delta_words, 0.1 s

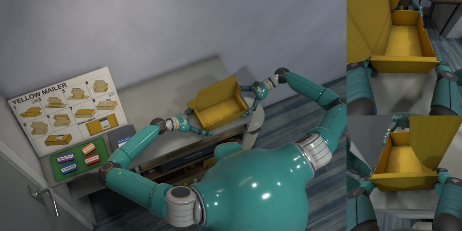R 246 1451 837, -83 40 -38, -42 -1 91, 104, tips 0 -61 146, 12 60 147, -12 60 147. L 77 1453 758, 80 47 36, 40 0 -91, 126, tips 0 74 146, 12 -73 147, -12 -73 146. Base. Camera 2332, -3 88 47, 100 4 0

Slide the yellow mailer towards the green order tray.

R down 4 tipaway 0 close 15t500526501i500476501m500475501 L left 1 close 1t500499501i500499500m500501500 B500500500
